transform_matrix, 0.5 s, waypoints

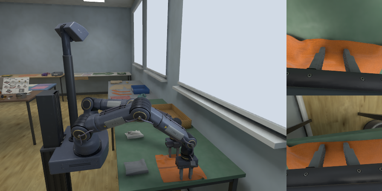R 590 -347 14, 0 0 -100, -100 5 0, 40. L 601 -138 15, 0 1 -100, 100 -6 0, 40. Base. Camera 198 -1098 688, 19 95 -25, 98 -20 0
right matrix: -0.054 -0.999 -0.003 0.590 -0.999 0.054 -0.002 -0.347 0.002 0.002 -1.000 0.014; gripper: 0.040
left matrix: 0.056 0.998 -0.004 0.601 0.998 -0.056 0.008 -0.138 0.007 -0.005 -1.000 0.015; gripper: 0.040
base: 0.000 0.000 0.000

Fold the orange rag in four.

right matrix: -0.055 -0.999 -0.002 0.590 -0.999 0.055 -0.002 -0.347 0.002 0.002 -1.000 0.014
left matrix: 0.056 0.998 -0.004 0.600 0.998 -0.056 0.007 -0.138 0.007 -0.005 -1.000 0.014
